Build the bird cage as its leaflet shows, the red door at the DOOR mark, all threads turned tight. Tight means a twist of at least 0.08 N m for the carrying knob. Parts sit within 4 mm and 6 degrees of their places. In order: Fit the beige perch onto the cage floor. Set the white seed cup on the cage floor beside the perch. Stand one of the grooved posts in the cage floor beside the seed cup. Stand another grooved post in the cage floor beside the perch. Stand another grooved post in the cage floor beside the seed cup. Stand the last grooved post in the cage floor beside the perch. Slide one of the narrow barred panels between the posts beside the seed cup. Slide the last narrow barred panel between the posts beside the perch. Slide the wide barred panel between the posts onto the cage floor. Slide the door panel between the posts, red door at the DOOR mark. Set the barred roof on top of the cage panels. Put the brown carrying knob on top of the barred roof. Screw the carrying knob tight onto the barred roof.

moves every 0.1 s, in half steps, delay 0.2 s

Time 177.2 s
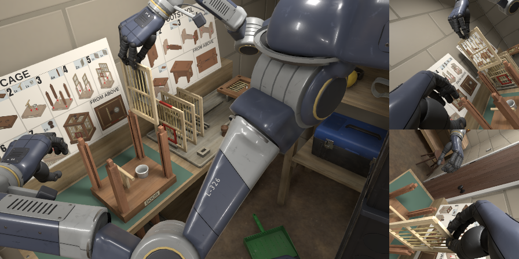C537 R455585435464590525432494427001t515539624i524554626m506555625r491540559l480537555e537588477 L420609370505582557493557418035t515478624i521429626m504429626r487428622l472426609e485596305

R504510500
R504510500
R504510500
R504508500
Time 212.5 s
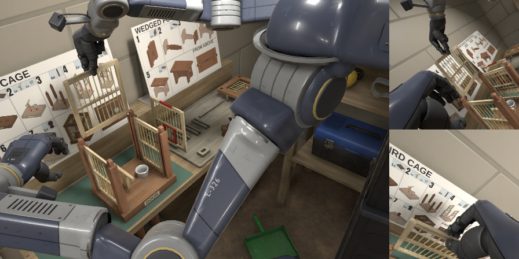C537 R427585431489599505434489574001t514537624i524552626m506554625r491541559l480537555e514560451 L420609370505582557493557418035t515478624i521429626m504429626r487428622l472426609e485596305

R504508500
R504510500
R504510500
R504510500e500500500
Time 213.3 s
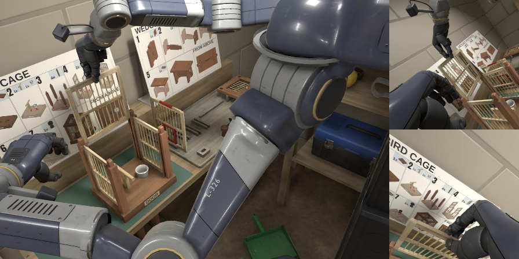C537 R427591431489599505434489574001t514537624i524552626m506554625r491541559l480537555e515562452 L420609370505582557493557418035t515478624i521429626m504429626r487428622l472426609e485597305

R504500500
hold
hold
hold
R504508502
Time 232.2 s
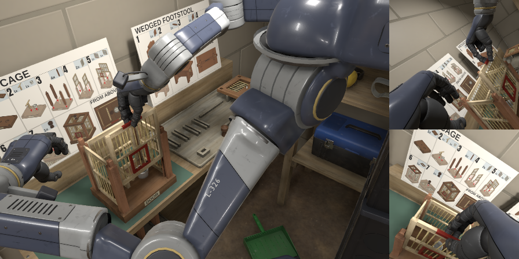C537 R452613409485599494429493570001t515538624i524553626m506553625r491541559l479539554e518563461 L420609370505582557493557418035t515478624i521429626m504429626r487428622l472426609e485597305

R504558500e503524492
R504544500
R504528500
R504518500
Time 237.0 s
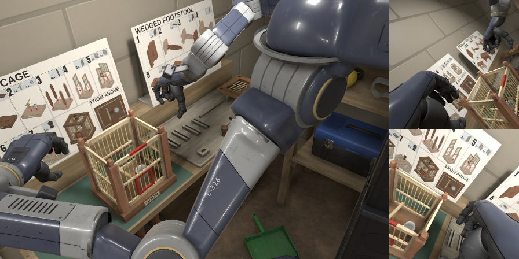C537 R476620436489599495428495569036t516509619i516577608m506544574r490540566l479539560e538566489 L420609370505582557493557418035t515478624i521429626m504429626r487428622l472426609e485597305

R576490592503500494500t500500498i500499500e614480558
R576490594503500494500t500502498i500499500e625474549
R576490594501500494500t501507496i501496499m500500499r500500498l500500499e631472534
R576490592501500494500t500501499i500501500m500499500r500501500l501500500e638468522
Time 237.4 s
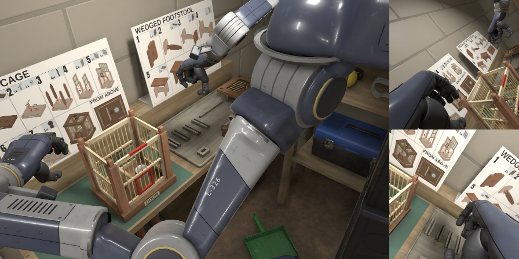C537 R492619456493600496427498568028t516516609i516574607m506544574r490540566l479539560e562562504 L420609370505582557493557418035t515478624i521429626m504429626r487428622l472426609e485596305

R576492592501498494500t500500499i500501500r500500501e642466507
R576494594t500498501m500500501r500500501e640468492
R574496593502500496500e634470478
R571504595503500494500e617476468
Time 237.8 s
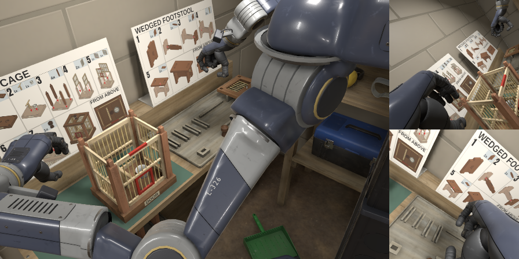C537 R509617476497600496426501567024t516520606i517574607m506543574r490541566l479539559e592555509 L420609370505582557493557418035t515478624i521429626m504429626r487428622l472426609e485596305

R569516597e601480460
R563530594500500496500e581488461 Le498498502
R557540593e558494469
R552554591500500498500t500500499
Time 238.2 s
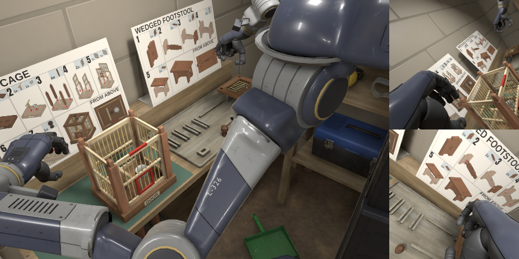C537 R525618497500600497426502567025t516519607i517574607m506544574r490540566l479539560e619550501 L420609370505582557493557418035t515478624i521429626m504429626r487428622l472426609e485597305

R544566586500500498500
R536574583
R531582578e494534503
R528586574e485534508
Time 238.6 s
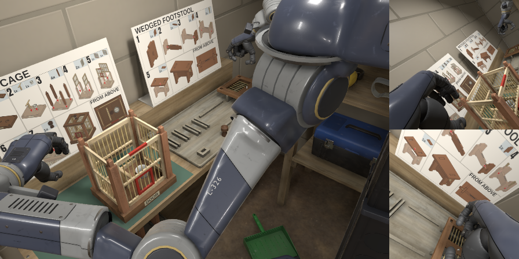C537 R536630517502600497426504567025t516519606i517574607m506544574r490540566l479539560e629551496 L420609371505582557493557418035t515478624i521429626m504429626r487428622l472426609e485596306

R524588569e474538513
R522584565502500500500e470536515
R519574561
R516560548
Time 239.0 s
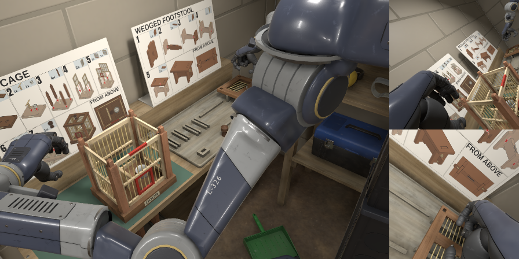C537 R542649534503600497426504567025t516519606i517574607m506544575r490540566l479539560e626559498 L420609371505582557493557418035t515478624i521429626m504429626r487428622l472426609e485596306

R512542534
R508522519e490522501
R505508507
hold
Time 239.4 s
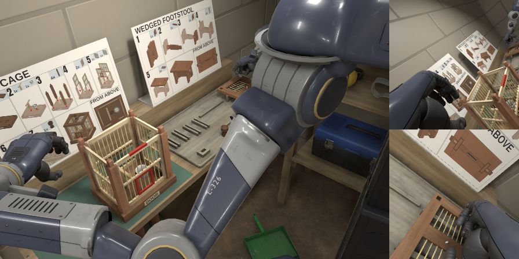C537 R545663545503600497426504567025t516519606i517574607m506544575r490540566l479539560e620564500 L420609371505582557493557418035t515478624i521429626m504429626r487428622l472426609e485596305

hold
hold
hold
hold
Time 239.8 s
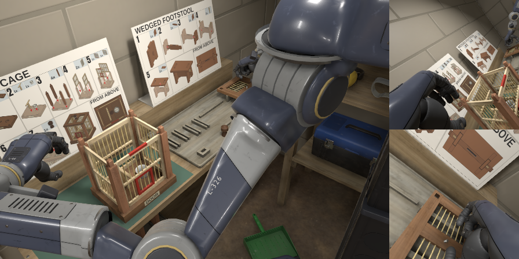C537 R546664546503600497426504567025t516519606i517574607m506544575r490540566l479539560e620566500 L420609371505582557493557418035t515478624i521429626m504429626r487428622l472426609e485596305

R498498496
hold
hold
hold
R502516498
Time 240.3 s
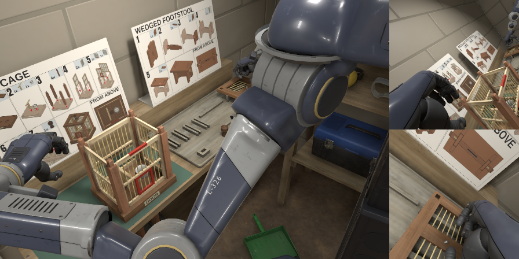C537 R545664546503600497426504567025t516519606i517574607m506544575r490540566l479539560e620566500 L420609371505582557493557418035t515478624i521429626m504429626r487428622l472426609e485596305

R502532498
R502542498e493540493
R502546498e493552489
R502540498e491542491
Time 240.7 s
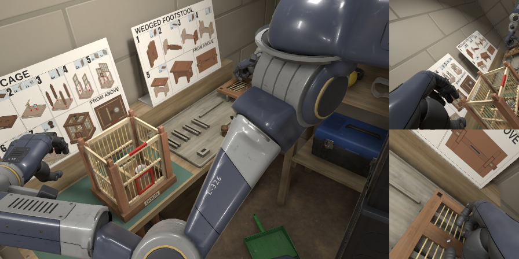C537 R545667545502600497426504567025t516519606i517574607m506544575r490540566l479539560e619569500 L420609371505582557493557418035t515478624i521429626m504429626r487428622l472426609e485596305

R504528498
R502514500
hold
hold
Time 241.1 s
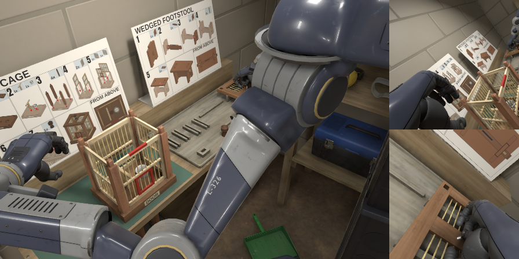C537 R546676546502600497426503567025t516519606i517574607m506544574r490540566l479539560e618577498 L420609371505582557493557418035t515478624i521429626m504429626r487428622l472426609e485596305

hold
Rt500504501i500496501
hold
Ri500495500
Rt501502500i501495500
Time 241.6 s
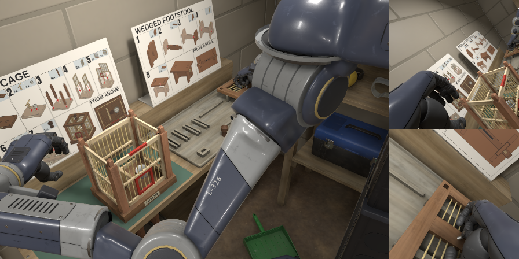C537 R545676546502600498426503567024t516520606i517574607m506544573r490540566l479539560e617577498 L420609371505582557493557418035t515478624i521429626m504429626r487428622l472426609e485596306

Ri501495500
Rt501503500i500495500
Rt501503500i500495500
Rt500499500i500495500
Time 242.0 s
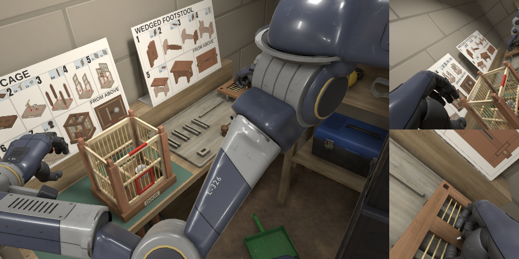C537 R545676546502600498426503567019t516523607i517569608m506544574r490540566l479539560e617577498 L420609371505582557493557418035t515478624i521429626m504429626r487428622l472426609e485596306

hold
Ri501495500
Ri501495500
hold
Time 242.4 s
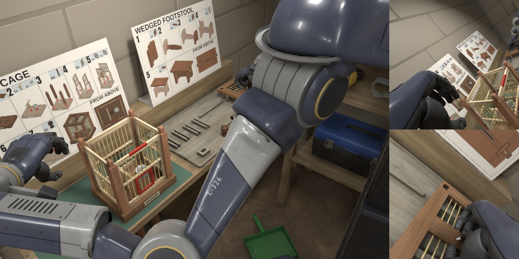C537 R545676546502600498426503567017t517522606i517565608m506544574r490540566l479539560e617577498 L420609370505582557493557418035t515478624i521429626m504429626r487428622l472426609e485596306

Ri500495500
Ri500495500
Ri500495500
Ri501494500
hold
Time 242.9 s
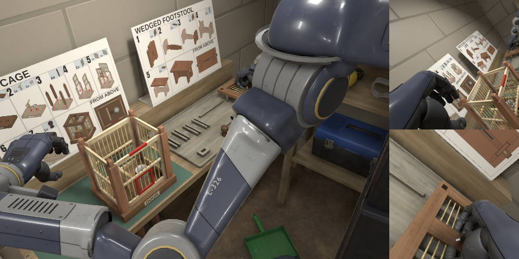C537 R545676546502600498426503567017t517521607i518562608m506544574r490540566l479539560e617577498 L420609370505582557493557418035t515478624i521429626m504429626r487428622l472426609e485596306

Ri500496499
R502504496t500505498i501496497m500500499r500500499l500500499
Rt500510497i501492495m500500497r500500497l500500498
Rt501513496i502489494l500500497
Rm500500497r500500497
Rt501509496m500500497r500500497l501501497
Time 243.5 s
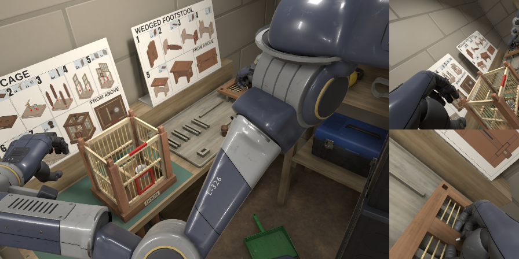C537 R546676545502600498426503567015t517523607i518562608m506544572r490540564l479539558e618577498 L420609370505582557493557418035t515478624i521429626m504429626r487428622l472426609e485596306

Ri503486493m500500497r500500497
hold
Rm500500497r500500497l500500498
hold
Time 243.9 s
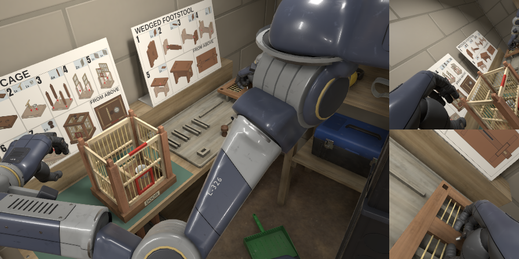C537 R546676545502600498426503567014t517524608i518563609m506544569r490540561l479540555e618577498 L420609370505582557493557418035t515478624i521429626m504429626r487428622l472426609e485596306

Rt500506497i501490495m500500498l501498500
hold
hold
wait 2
Rt500504498i501491496
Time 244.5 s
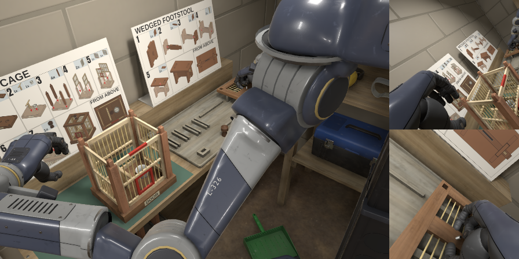C537 R545676546502600498426503567013t518525608i519563609m506544566r490540559l480538554e618577498 L420609370505582557493557418035t515478624i521429626m504429626r487428622l472426609e485596306

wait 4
R502488498
R500468496
R497438490500496500500l499500500
R495416475500492500500
R493400459500488500500e532432500
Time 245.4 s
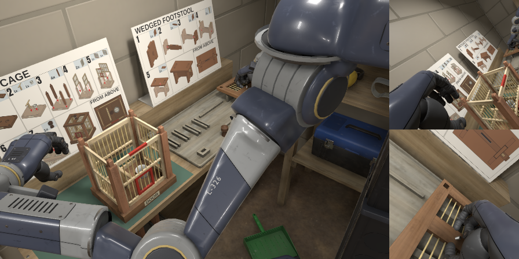C537 R545673545503600497426504567013t518525608i519563609m506544566r490540559l480538554e619575498 L420609371505582557493557418035t515478624i521429626m504429626r487428622l472426609e485596306

R490394446500482502500l501500500e530426498
R485396440500480500500e523426497
R480398435500478500500e517426496
R472404430500476500500e509434495 Le498498502
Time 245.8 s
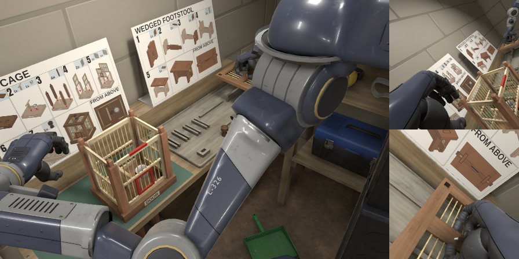C537 R543653538502600498420503560013t518525608i519563609m506544566r490540558l478538554e626562497 L420609371505582557493557418035t515478624i521429626m504429626r487428622l472426609e485597305

R465412423498472500500e500442498
R455422418498470500500e487450505
R444434413500470500500e472460513
R434450410500470500500e459476521
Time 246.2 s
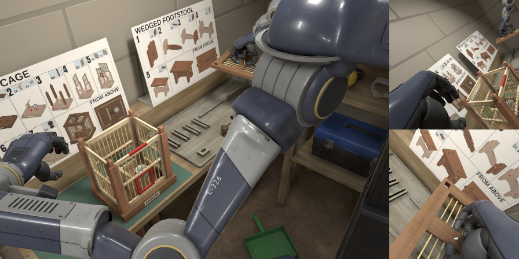C537 R537632523503600499410503544013t518525609i519563609m506544566r490540558l479538554e629547496 L420609371505582557493557418035t515478624i521429626m504429626r487428622l472426609e485596305

R430464409498468500500e444488528
R424476410498468502500e430496532
R422486412500468502500e420502533
R420492412500470500500e408508531
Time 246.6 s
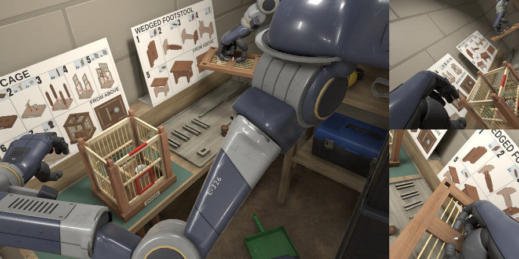C537 R523621504504600499403504522013t518525609i519563609m506544566r490540558l479538554e620541500 L420609371505582557493557418035t515478624i521429626m504429626r487428622l472426609e485596305

R420496412500470500500e396512526
R418496412500470502500e393514520
R418496412500470502500e394516514
R420496412500470500500e387518503
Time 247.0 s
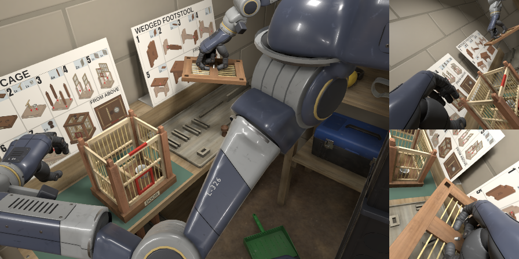C537 R505619485504600500400504498013t518525609i519563609m506544566r490540558l479538554e601542507 L420609371505582557493557418035t515478624i521429626m504429626r487428622l472426609e485597305

R420498412500470500500e386516493
R420498412500468502500e387522483
R420494414500468502500e394524475
R422496414500470502500e393526465
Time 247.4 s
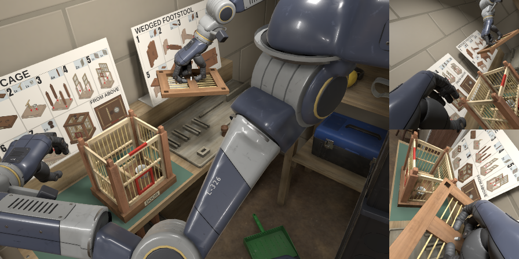C537 R486619466504600501403504476013t518525609i519563609m506544566r490540558l479538554e576545508 L420609371505582557493557418035t515478624i521429626m504429626r487428622l472426609e485597305

R422496412500470502500e395526455
R422496414500470502500e399528448
R422496414500470500500e405530438
R422496414500470500500e406528426
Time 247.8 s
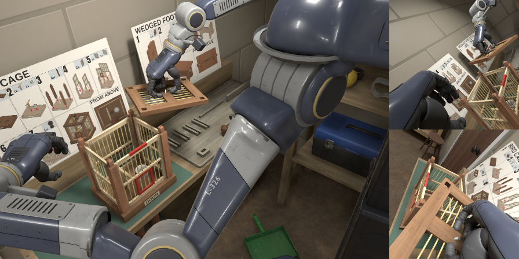C537 R468619447503600502412504453013t518525609i519563609m506544566r490540558l479538554e553550501 L420609370505582557493557418035t515478624i521429626m504429626r487428622l472426609e485596305

R422496414500470502500e413532417
R431500423500472502500e426532415
R443508437500478502500e439528418
R466520462500486502500e464524443
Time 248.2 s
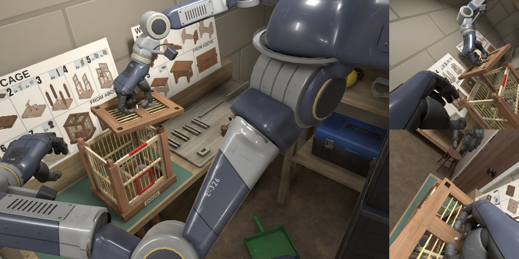C537 R449619428503600502425504434013t518525609i519563609m506544566r490540558l479538554e532557485 L419609370505582557493557418035t515478624i521429626m504429626r487428622l472426609e485596305

R488528484500494502500e483520470
R500518500
hold
hold
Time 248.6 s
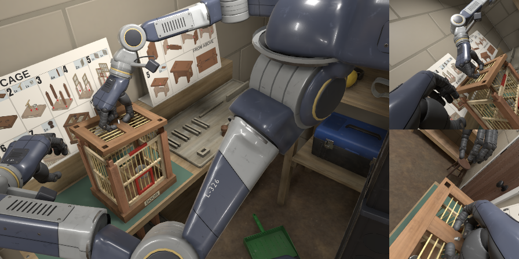C537 R440623418503600503434504425013t518525609i519563609m506544566r490540558l479538554e523562472 L419609370505582557493557418035t515478624i521429626m504429626r487428622l472426609e485596305

hold
hold
hold
hold
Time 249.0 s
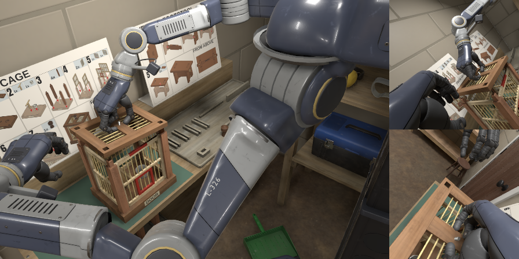C537 R440624418503600503433504426013t518525609i519563609m506544566r490540558l479538554e523562472 L420609370505582557493557418035t515478624i521429626m504429626r487428622l472426609e485596305

hold
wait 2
R506496503
hold
hold
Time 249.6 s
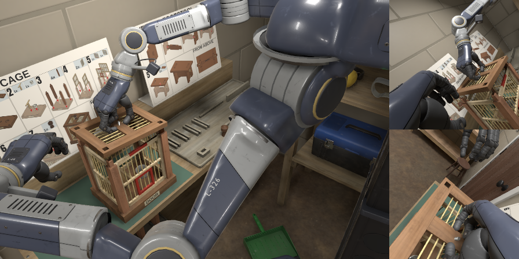C537 R440624418503600503433504426013t518525609i519563609m506544566r490540558l479538554e523562473 L420609370505582557493557418035t515478624i521429626m504429626r487428622l472426609e485596305

hold
R504498500502500498500
R504502500506498497500
R502504498509498495500
R502504498511498493500
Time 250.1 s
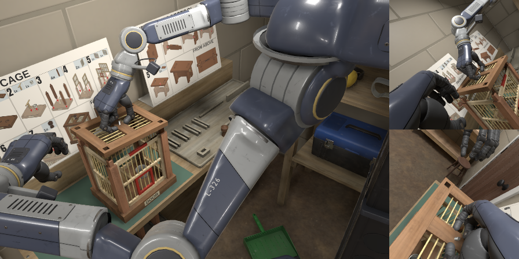C537 R440624418503600504433505426013t518525609i519563609m506544566r490540558l479538554e523562473 L420609370505582557493557418035t515478624i521429626m504429626r487428622l472426609e485596305

R502502498511498493500
R504502500509500495500
hold
hold
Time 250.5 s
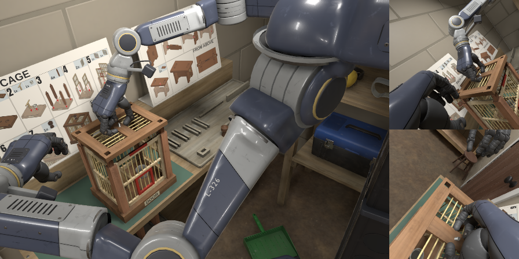C537 R440626418508599511435514425013t518525609i519563609m506544566r490540558l479538554e521561468 L419609370505582557493557418035t515478624i521429626m504429626r487428622l472426609e485596305

hold
hold
hold
hold
hold
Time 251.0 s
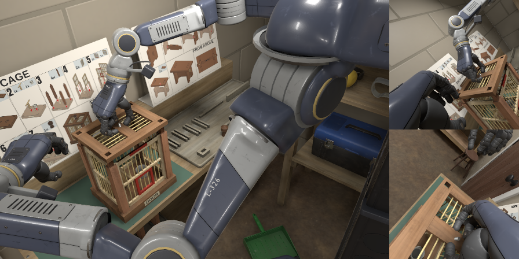C537 R440626418509599512435515426013t518525609i519563609m506544566r490540558l479538554e520560467 L420609370505582557493557418035t515478624i521429626m504429626r487428622l472426609e485596305

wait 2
R504498500
R502502500
R502504500
R504506500
R504508500
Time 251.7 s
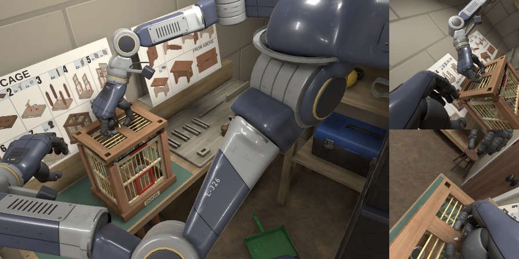C537 R440626418509599512435515426013t518525609i519563609m506544566r490540558l479538554e520561467 L420609370505582557493557418035t515478624i521429626m504429626r487428622l472426609e485596305

R504510502
R504508500
R504508500
R504508500
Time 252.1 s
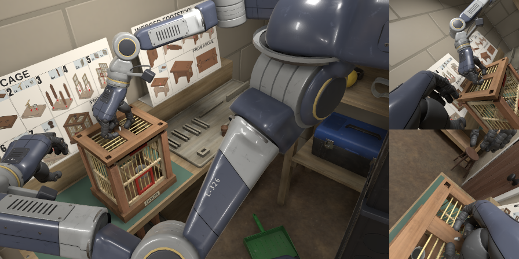C537 R440629419509599512435515426013t518525609i519563609m506544566r490540558l479538554e520562466 L420609370505582557493557418035t515478624i521429626m504429626r487428622l472426609e485596305

R504508500
R504508500
R504506500
R504502500
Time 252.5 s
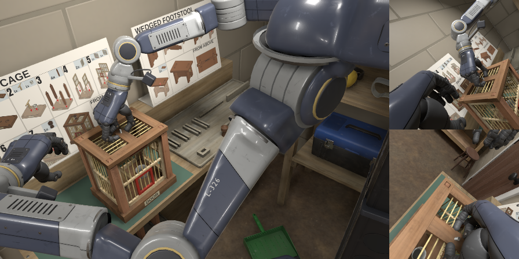C537 R440631418509599512435515426013t518525609i519563609m506544566r490540558l479538554e520563466 L420609370505582557493557418035t515478624i521429626m504429626r487428622l472426609e485596305

R504500500
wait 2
Rt500502498i501495497
Rt500501500i500499500
Rt500499500i500501500
Rt500497500i500503500
Rt500495501i500504500
Rt499494499i499509499m500500501r500500501l500500501
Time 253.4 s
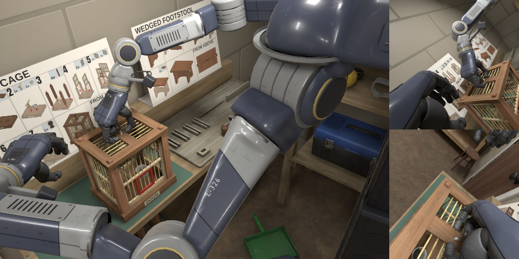C537 R440632418509599512435515426014t519525609i519563609m506544566r490540558l479538554e520564466 L420609370505582557493557418035t515478624i521429626m504429626r487428622l472426609e485596305

Rt498494500i498512499m500500504r500500502l500500502
Rt498498498i497512498m500500506r500501504l500501504
Ri497509499m500500506r500501504
Rm500500504r500500504l500501503
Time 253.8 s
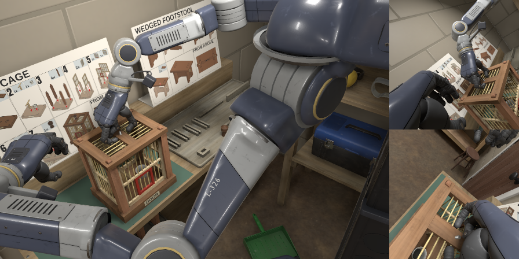C537 R440632418509599512435515426024t518519608i518571608m506544567r490540559l479538555e520564466 L420609370505582557493557418035t515478624i521429626m504429626r487428622l472426609e485596305

R502496500t500501499i498502500r500499503
R502486500m500500501r500500502
R500472498i499499500r500500502l500500501e495480495
R500458496i500496501
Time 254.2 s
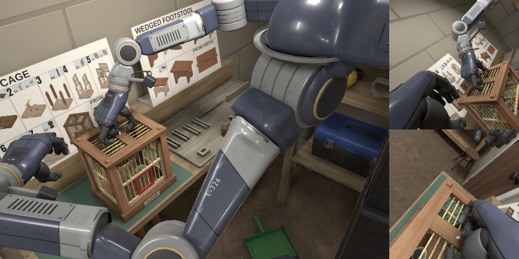C537 R440632418509599512435515426028t516518607i516579607m506544573r490540564l479539559e520564466 L420609370505582557493557418035t515478624i521429626m504429626r487428622l472426609e485596305

R501454494
R502462496
R502474496i500498500
R502486498
